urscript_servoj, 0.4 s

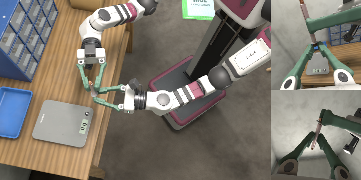R joints 37 5 85 74 -55 -53, 619 -9 1062, 49 87 0, -87 49 0, 9. L joints 26 -5 63 -90 31 87, 614 5 1003, 77 -64 -1, -64 -77 0, 11. Torso joints 792. Camera 683 283 1722, -23 -29 -93, -83 56 3
servoj([0.6395, 0.0816, 1.4837, 1.2994, -0.9661, -0.9230]) # right
rq_move(231) # right
servoj([0.4559, -0.0798, 1.1060, -1.5729, 0.5327, 1.5193]) # left
rq_move(226) # left
set_torso([0.792])

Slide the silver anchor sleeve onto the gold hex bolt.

servoj([0.6379, 0.0834, 1.4860, 1.2997, -0.9674, -0.9214]) # right
rq_move(187) # right
servoj([0.4553, -0.0799, 1.1073, -1.5730, 0.5329, 1.5197]) # left
rq_move(254) # left
